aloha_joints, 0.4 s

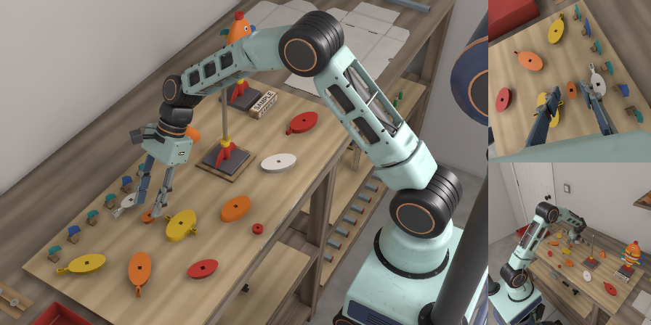R joints 2 41 4 91 35 48 -102, 601 133 73, 9 46 -88, 98 -20 -1, 48. Torso joints 354. Base. Camera -76 821 1121, 37 -61 -70, -85 -52 0
[0.038, 0.717, 0.064, 1.584, 0.607, 0.836, -1.773, 0.35, 0.354, 0.000, 0.000, 0.000]

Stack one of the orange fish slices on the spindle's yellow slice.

[0.042, 0.731, 0.070, 1.591, 0.612, 0.816, -1.786, 0.35, 0.354, 0.000, 0.000, 0.000]
